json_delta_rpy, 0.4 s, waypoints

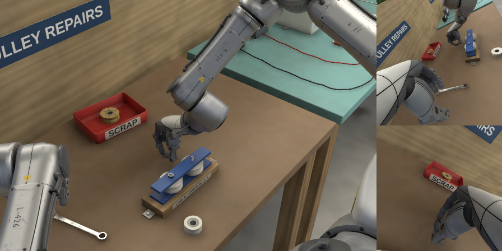R 656 -63 28, 9 12 -99, 97 -25 6, 0, tips 18 40 122, 19 63 124, 7 47 74, -11 43 65. L 594 319 178, 0 0 -100, -57 82 0, 43, tips 14 -21 134, 26 -80 135, 7 -81 135, -11 -43 71. Base. Camera 12 628 861, 50 -61 -61, -77 -64 1

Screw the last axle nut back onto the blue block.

{"right": {"position": {"x": -30.0, "y": 0.4, "z": 72.6}, "rotation": {"roll": -0.1, "pitch": -0.1, "yaw": 6.4}, "thumb": {"thumb_x": 0.9, "thumb_y": 6.1, "thumb_z": -2.2}, "index": {"index_x": 0.9, "index_y": -6.6, "index_z": -3.0}, "middle": {"middle_x": 0.0, "middle_y": 0.0, "middle_z": -4.4}, "ring": {"ring_x": 0.0, "ring_y": 1.8, "ring_z": -4.5}}, "left": {"position": {"x": -0.2, "y": 0.4, "z": 0.2}, "rotation": {"roll": 0.1, "pitch": 0.0, "yaw": 0.8}, "thumb": {"thumb_x": 0.0, "thumb_y": 0.1, "thumb_z": 0.0}, "index": {"index_x": 0.0, "index_y": -0.1, "index_z": 0.0}, "middle": {"middle_x": 0.0, "middle_y": -0.1, "middle_z": 0.0}, "ring": {"ring_x": 0.0, "ring_y": 0.0, "ring_z": 0.1}}, "base": {"forward": 0.4, "left": 0.0, "turn_left": 0.0}}
